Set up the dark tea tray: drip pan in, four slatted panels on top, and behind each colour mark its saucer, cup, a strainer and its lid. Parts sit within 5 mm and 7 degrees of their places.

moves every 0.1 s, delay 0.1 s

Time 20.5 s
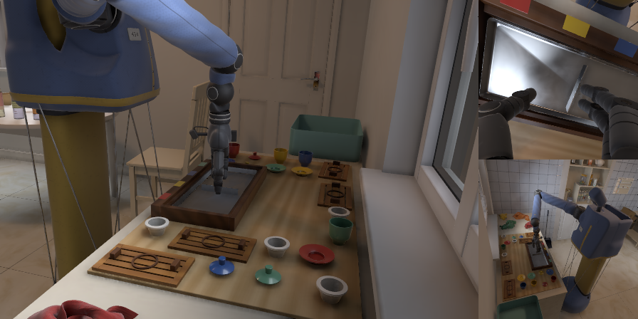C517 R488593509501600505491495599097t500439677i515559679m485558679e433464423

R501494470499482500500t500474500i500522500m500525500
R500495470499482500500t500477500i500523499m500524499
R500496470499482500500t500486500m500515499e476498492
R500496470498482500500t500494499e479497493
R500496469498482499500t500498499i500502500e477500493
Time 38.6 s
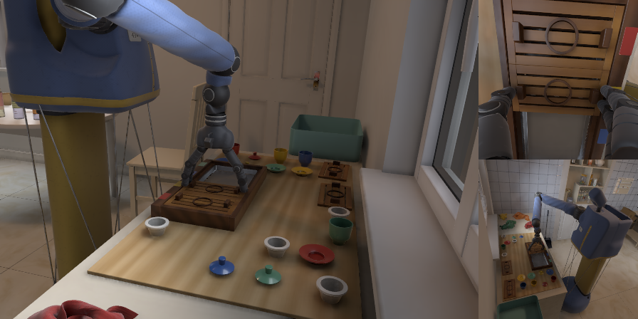C517 R485596511501600501403501525152t500408676i515590678m485590678e435472424

R500497501
R501487502500501500500
R506476503500504500500
R518476505499510500500e510487505
R531482508499516500500e521488510
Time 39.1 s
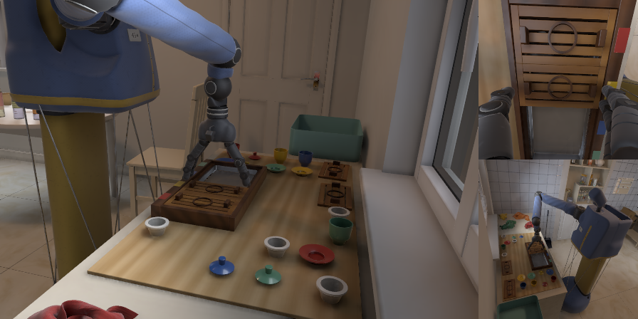C517 R489588512502600501405501532152t500408676i515591678m485591678e436468425

R540489510500519500500e526494514
R542494509500520500500e525497513
R540497509500519500500e527498516
R540497509500519500500
R540499510500519500500
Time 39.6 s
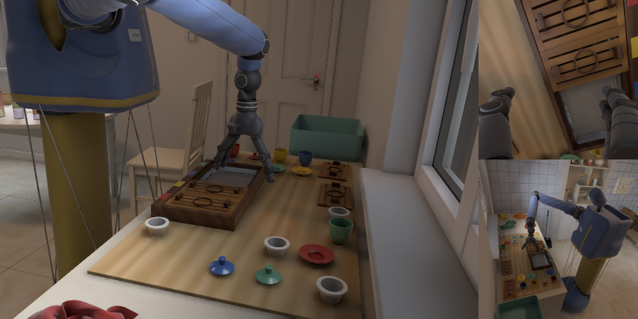C517 R511585516501600500423500563152t500408676i515591678m485591678e452465433

R540499510500519499500
R540500510500519499500
R541500509500519499500e526493520
R540500509499519499500e528485523
R540499510499519499500e526493522
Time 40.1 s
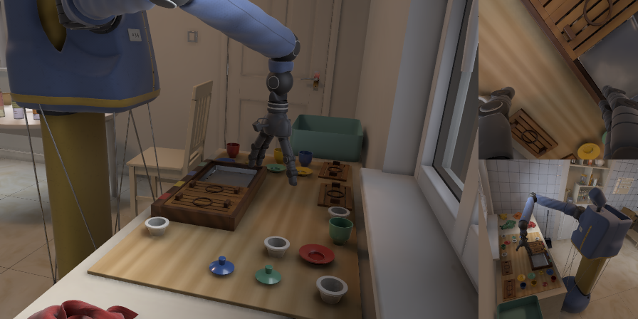C517 R531586520501600501447500585152t500408676i515591678m485591678e464465442

R540500510500519499500e523503520
R540500509500519499500e523507521
R540500509500519499500e523507522
R540501509500519500500e524508524
R540501509500519499500e522509523
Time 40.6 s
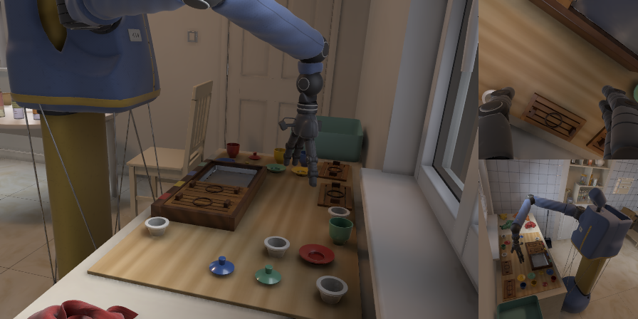C517 R556587525500600500484500599152t500408676i515591678m485591678e480464457

R540501510500519499500e523506526
R539502510500519499500e525498531
R540502510499518499500e524498531
R536505509499516499500e521505528
R530507507500512499500
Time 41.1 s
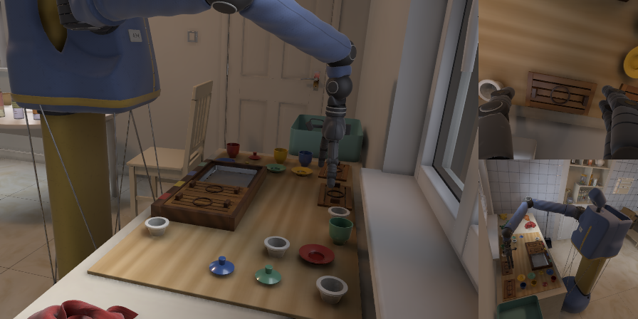C517 R577589530500600500518500598152t500408676i515591678m485591678e493465472

R517505504500507499500
hold
hold
hold
hold
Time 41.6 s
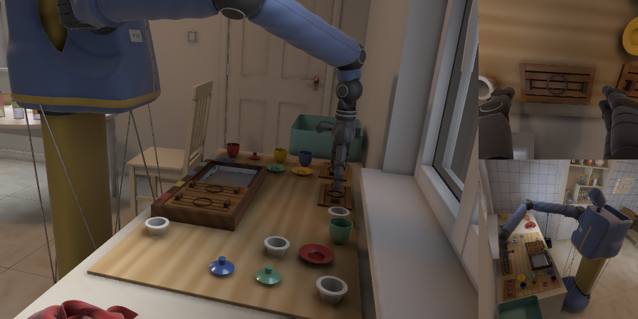C517 R582591530501600500525499597152t500408676i515591678m485591678e495467475

hold
hold
hold
R499506499
R499515498499500500500
R499521499
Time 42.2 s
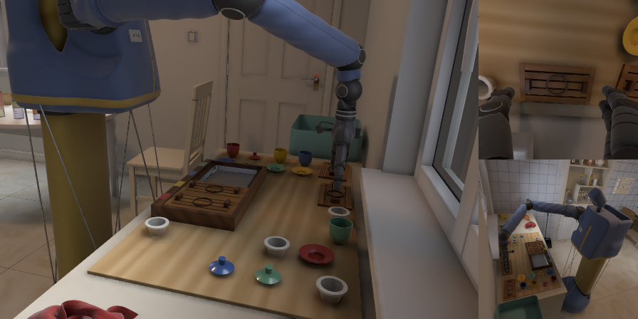C517 R582593530501600500524499597152t500408676i515591678m485591678e495469476

R499521500
R499517500
R499511501
R499505501
hold
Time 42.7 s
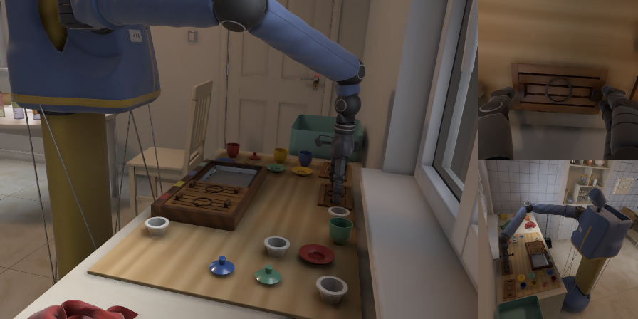C517 R582602530501600500524500597152t500408676i515591678m485591678e496474477

R499499501
hold
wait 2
Rt500505500i500495500m500495500
hold
Rt500505500i500496500m500496500
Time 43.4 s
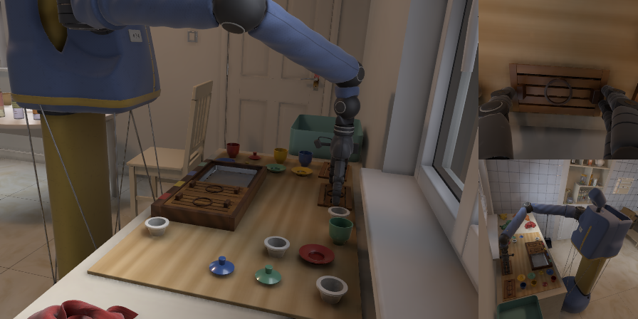C517 R582603530501600500524500597152t500409677i515589678m485589678e496474477

Rt500504500i500496500m500496500
Rt500499500i500495500m500496500
Rt500501501i500499500m500499500
Rt500507502i500498501m500498501
Rt500512504i500496502m500496502
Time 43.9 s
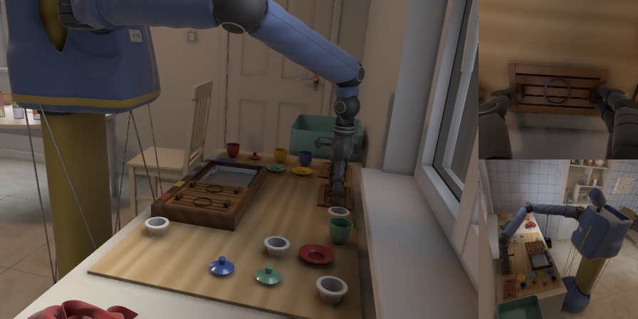C517 R582603530501600500524500597150t500412676i515584678m485584678e496474477

R498493501500498500500t500512504i500493503m500493503
R496485502500496500500t500511503i500490503m500491503
R489478505500492500500m500490502e497485495
R479476509500486500500
R471478512501482500500m500492502
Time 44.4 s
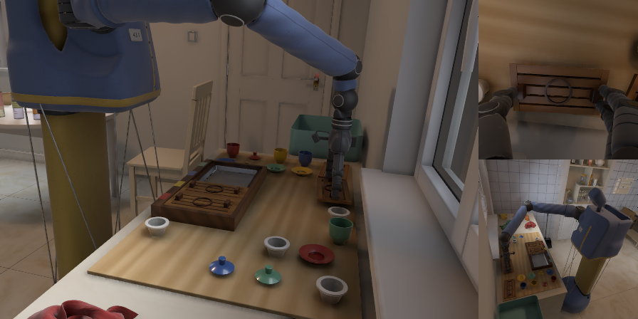C517 R579597531501600500515500599147t500414677i515584678m485584679e495470475

R466485513501481500500
R465488513501481501500
R464491514501481501500e492491491
R463493515501481501500e491490490
R463493515500481501500e492491491
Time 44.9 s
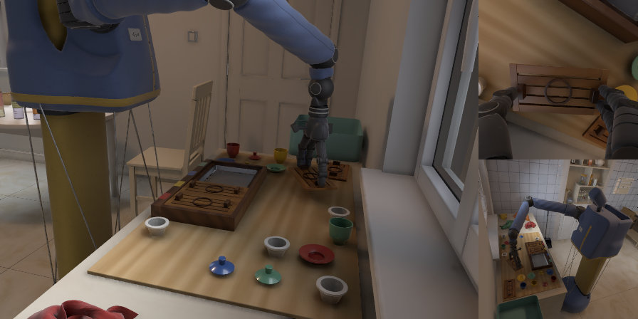C517 R559590538501600501476499597147t500414677i515584678m485584678e488461466

R463494513500481501500e493494492
R463495514501481501500e493496492
R463496515501481501500e494498493
R463497514501481501500e495496495
R463496514500481501500
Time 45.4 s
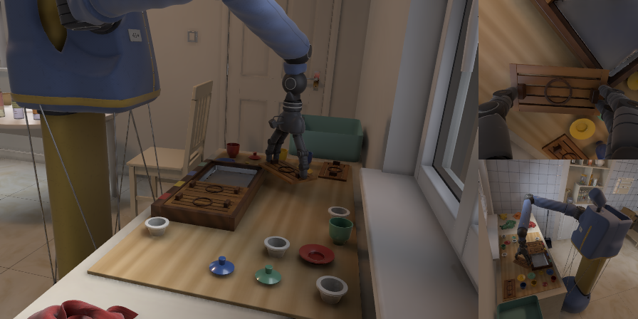C517 R539589545500600502443499582147t500414677i515584678m485584678e484457462

R463496514500481501500
R463496514501481502500
R463496514501482502500
R463496515500482501500e500496501
R463497515500481501500e501496502
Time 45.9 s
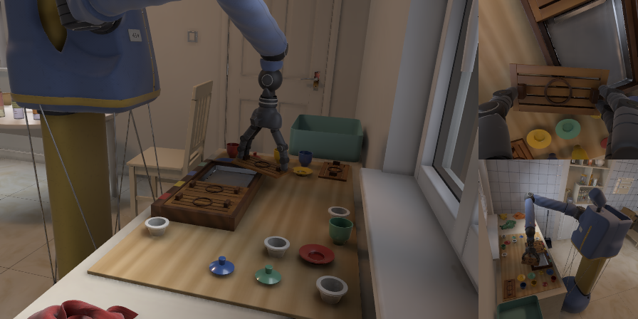C517 R519587553499600502418498558147t500414677i515584678m485584678e483455462

R463498515500481501500e502498503
R464498514500481501500e502499502
R465500514500483501500e503501502
R467504512500486501500e504505504
R476504509500490501500e503505502
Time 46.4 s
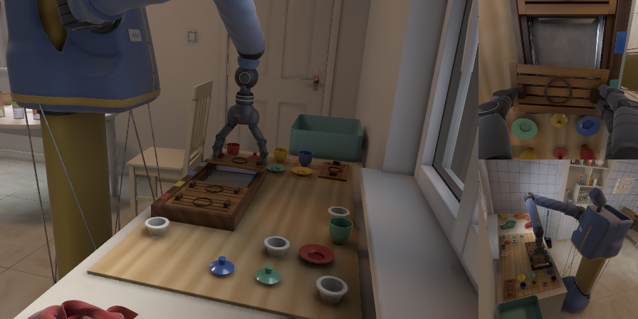C517 R502588559498600501405497531147t500414677i515584678m485584678e485454464

R488502505e501504501
R497499502500499501500
hold
R500498501
hold
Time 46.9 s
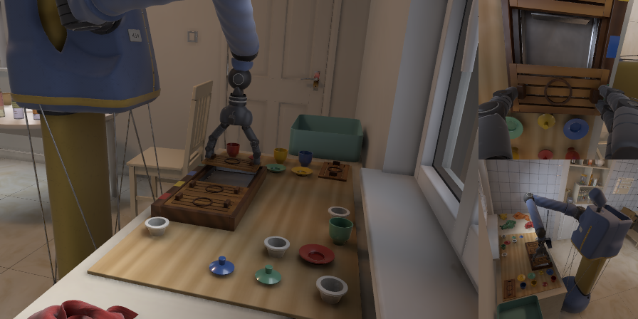C517 R498589561496600501403496524147t500414677i515584678m485584678e486455465

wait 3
R500499502
hold
R499499501
hold
hold
R499504502
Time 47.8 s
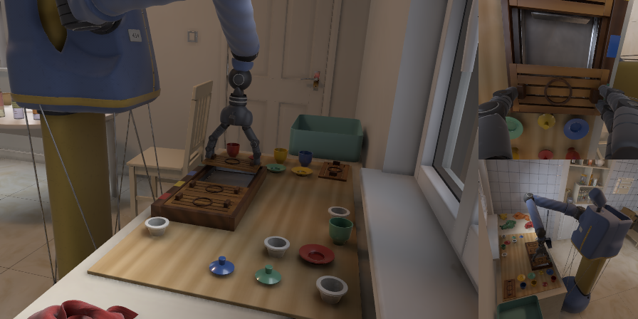C517 R498589561496600501403496524147t500414677i515584678m485584678e486455465

R499509504499501500500
R500510503t500510502m500491502
R501506502
R501503500
R501501500500500499500
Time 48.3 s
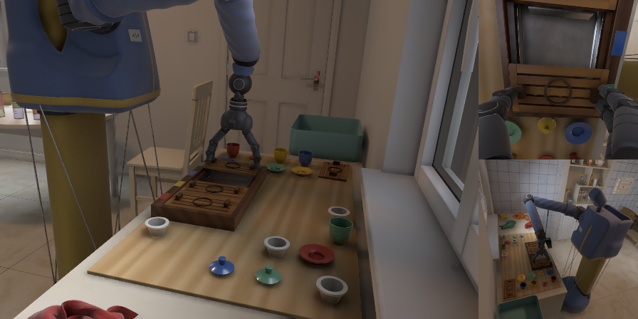C517 R498593561496600500403496525147t500414677i515584679m485583678e488459467

R500502501500500497500
R499503502499500496500
R499503503499500497500
R499503504499500498500
hold
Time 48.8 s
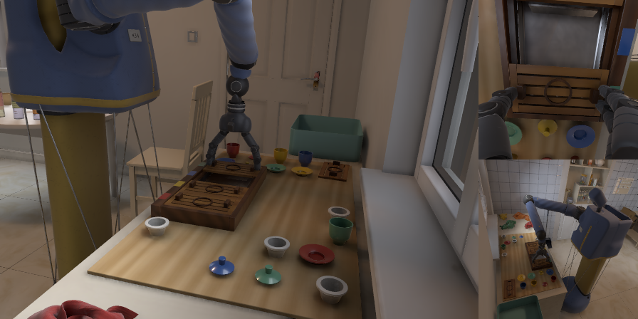C517 R498595562500600499403501525147t500414677i515584678m485584678e489460468

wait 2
Rt500508503i500494502m500494502
Rt500503501i500498501m500498501
Rt500499500i500501500m500501500
Rt500498500i500502500m500502500
Rt500497500i500503500m500503500
Rt500496500i500504500m500504500
R499499502m500504500
Ri500502500
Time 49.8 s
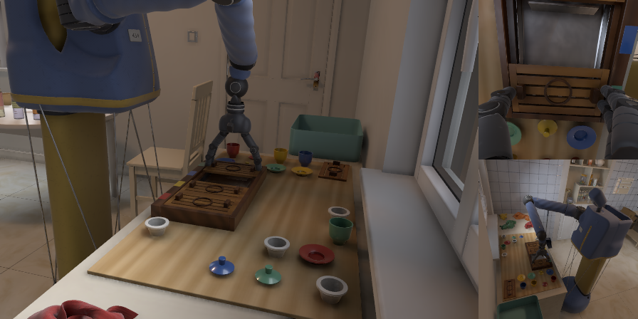C517 R498596562501600499403501525152t500409676i515589678m485589678e489460468

R500497501
R501487501500501500500
R505477503500504500500e496483497
R516476507500510500500e499483501
R529482511500515500500e504489508
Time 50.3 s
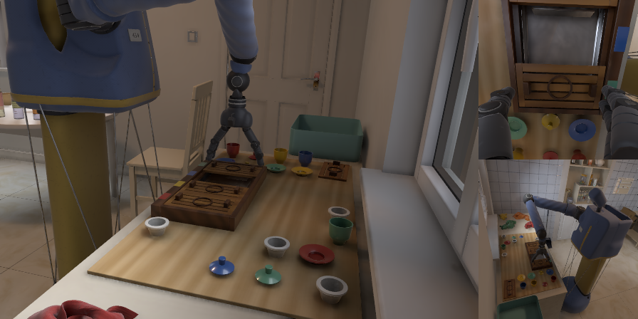C517 R500590563501600499404501529152t500408676i515591678m485590678e489457468

R536489513500518501500e507496511
R538492513500519500500e508499512
R538495513500518500500e509503512
R538496513500518499500e510504514
R537498513500518499500e511506516
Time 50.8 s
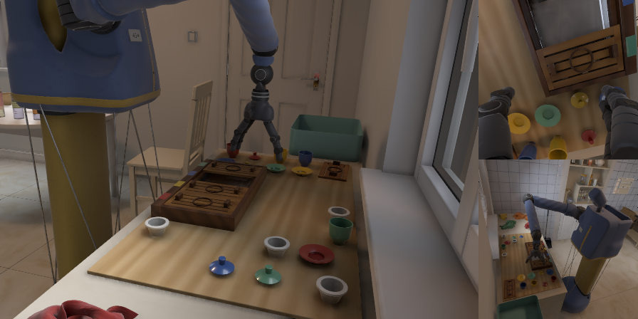C517 R522585569500600500421500562152t500408676i515591678m485590678e494454477

R538499514500518499500e511507516
R538499513500519500500e511506517
R538499513500519499500
R538499514500518499500
R538499514500518499500
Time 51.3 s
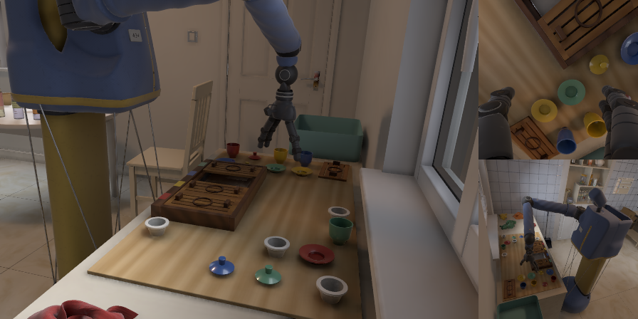C517 R541585575500600500444500583152t500408676i515591678m485590678e499456485

R538499513500518499500
R538499513500518499500
R537499514500518499500e512509524
R537500514500519499500e512508526
R538500514500518499500
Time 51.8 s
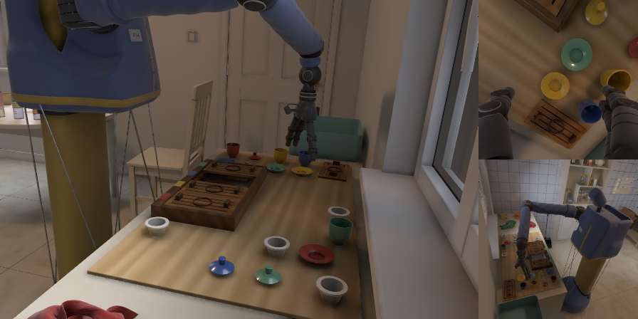C517 R562585582499600501476499597152t500408676i515591678m485590678e506460496

R538500513500518499500
R538500513499518499500e511506530
R537502513499518499500e511497535
R537503514500518498500e511503537
R536504513500518498500e510511536
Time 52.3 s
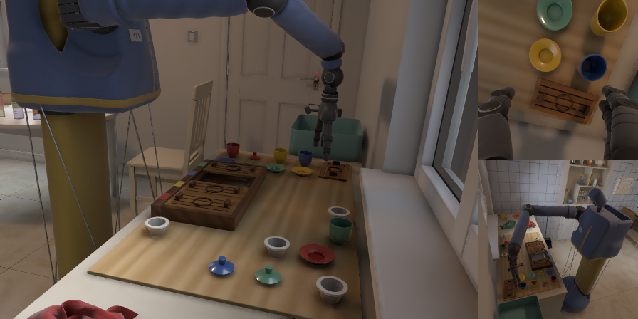C517 R585587589500600501514499599152t500408676i515591678m485590678e513463516

R531510511500515499500
R524514509500512499500
R513510505
hold
R499499500
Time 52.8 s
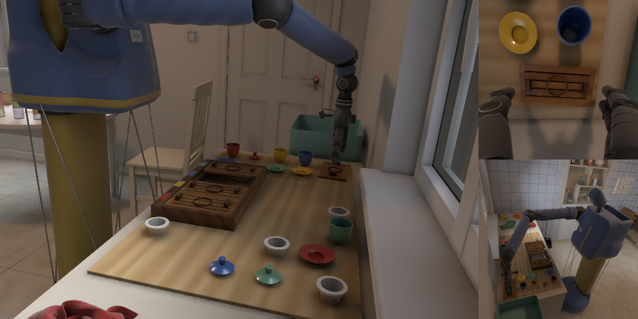C517 R596592593500600501531499595152t500408676i515591678m485590678e516469527

R498499500500500499500
R499499501
hold
hold
hold
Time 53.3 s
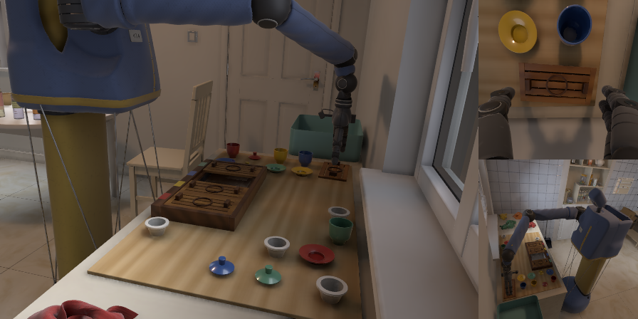C517 R596591593501600501531499595152t500408676i515591678m485590678e516469526

hold
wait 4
R498506499499500500500
R498514498
R498520499
R499519500
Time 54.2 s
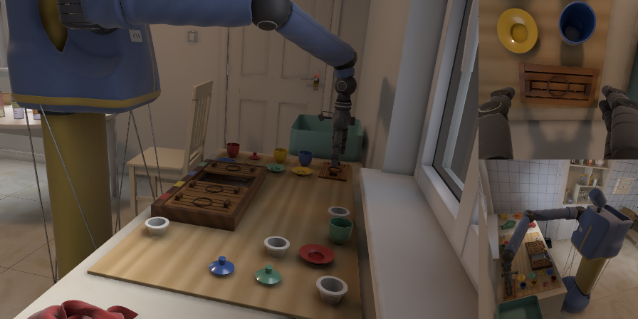C517 R596596592501600500531500595152t500408676i515591678m485590678e516473527

R498516500499500499500
R499512501
R499506501
hold
R499498501
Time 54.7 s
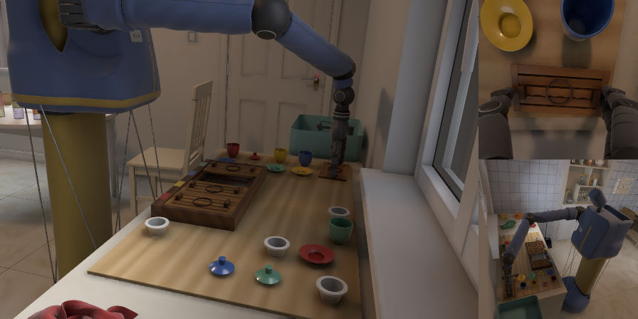C517 R596603592501600499531500595152t500408676i515591678m485590678e516477528

hold
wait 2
Rt500506500i500495500m500495500
hold
Rt500505500i500496500m500496500
Ri500496500m500496500
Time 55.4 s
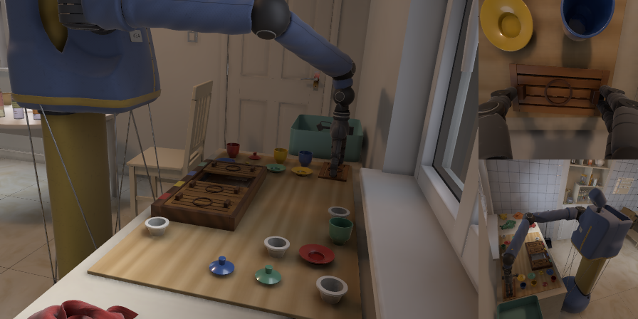C517 R596603592501600499531500595150t500413676i515586678m485586678e516476528

Rt500502502i500498501m500498501
Rt500506503i500496502m500496502
Rt500511504i500494503m500493503
Ri500493502
R499494501
R499485501500498500500i500493502
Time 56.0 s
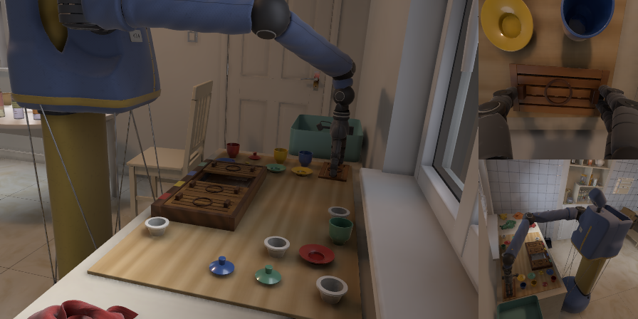C517 R596603592501600499531500595148t500414678i515585679m485585679e516476527

R497473500500493500500e500482498
R493461497501488500500e497472492
R486456493501484500500e495469482
R476457488501482501500e492468474
R468464483500481501500
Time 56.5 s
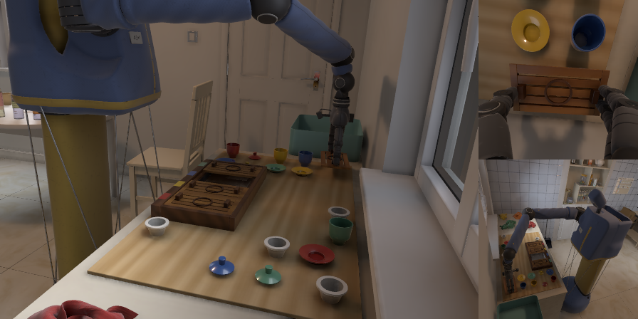C517 R592586590502600501512499599148t500414678i515585679m485585679e513460518

R459481479500481501500
R455490477501481501500
R453497476501482501500
R452501476500482501500e483491462
R452503476500481501500e483491466
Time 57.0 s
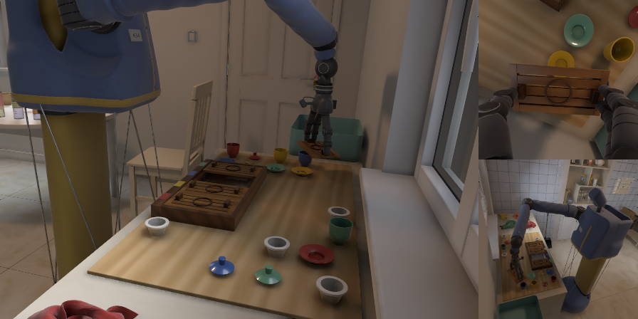C517 R569578577502600502477499597148t500414678i515585679m485585679e504451495

R453503477500481501500
R452503476500481502500
R453503476500481502500
R453504476501481502500e480496469
R453503476501481501500
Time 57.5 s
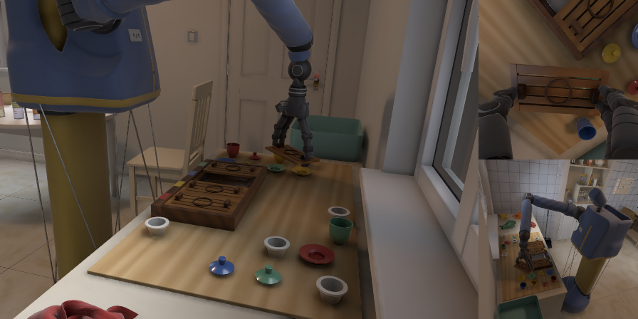C517 R544581564500600502444498583148t500414678i515585679m485585679e493447477

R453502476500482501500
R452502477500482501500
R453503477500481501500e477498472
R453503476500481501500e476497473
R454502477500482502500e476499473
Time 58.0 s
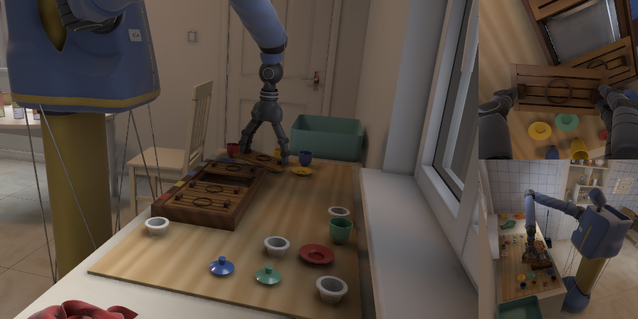C517 R519583551499600502419498558148t500414678i515585679m485584679e480445461

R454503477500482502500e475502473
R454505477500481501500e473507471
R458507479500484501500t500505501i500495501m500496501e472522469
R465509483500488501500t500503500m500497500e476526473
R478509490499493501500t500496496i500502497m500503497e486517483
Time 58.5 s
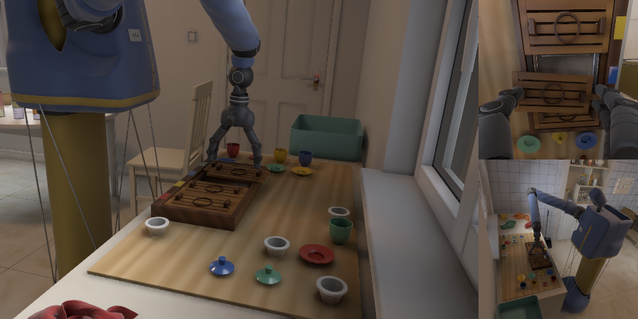C517 R496586538497600502404497529131t500424680i515577681m485577681e467451446

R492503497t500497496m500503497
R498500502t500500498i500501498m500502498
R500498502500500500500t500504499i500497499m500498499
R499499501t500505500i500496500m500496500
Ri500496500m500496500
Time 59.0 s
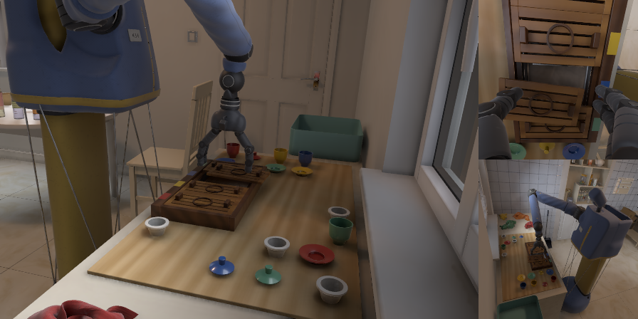C517 R492588537497600501403497525129t500425677i515576678m485577678e466453445

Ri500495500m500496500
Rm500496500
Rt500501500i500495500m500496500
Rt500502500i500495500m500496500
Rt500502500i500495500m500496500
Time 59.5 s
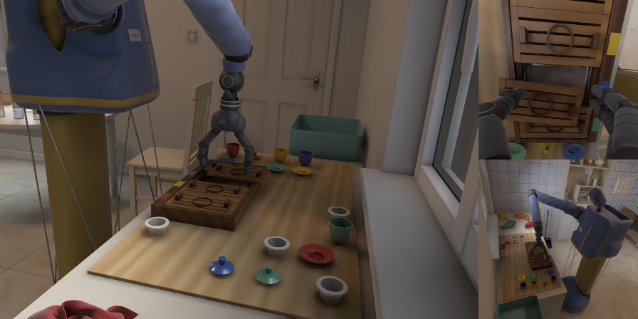C517 R492588536497600501403496525120t500428677i515570678m485571678e466453445

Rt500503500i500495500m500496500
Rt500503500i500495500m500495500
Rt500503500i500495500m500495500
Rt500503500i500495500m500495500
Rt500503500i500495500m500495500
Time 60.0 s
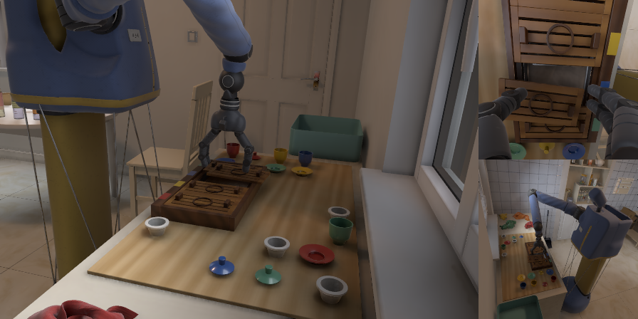C517 R492588536497600501403496525110t500431677i515563678m485565678e466453445

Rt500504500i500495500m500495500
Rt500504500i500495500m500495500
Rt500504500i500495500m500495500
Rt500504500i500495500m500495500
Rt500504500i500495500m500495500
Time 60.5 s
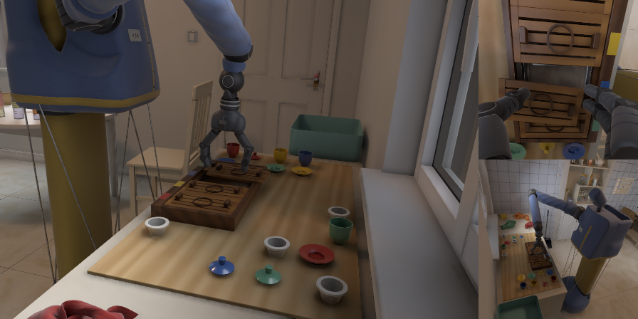C517 R492588536497600501403496525096t500437677i515555678m485557678e466453445

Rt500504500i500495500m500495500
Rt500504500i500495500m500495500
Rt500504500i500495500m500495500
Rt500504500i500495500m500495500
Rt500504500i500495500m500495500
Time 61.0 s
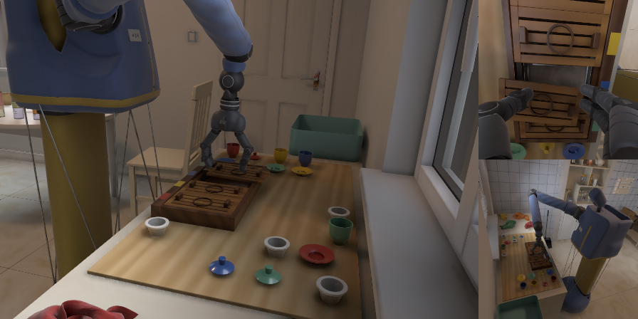C517 R492588536497600501403496525085t500443677i515549678m485551678e466453445

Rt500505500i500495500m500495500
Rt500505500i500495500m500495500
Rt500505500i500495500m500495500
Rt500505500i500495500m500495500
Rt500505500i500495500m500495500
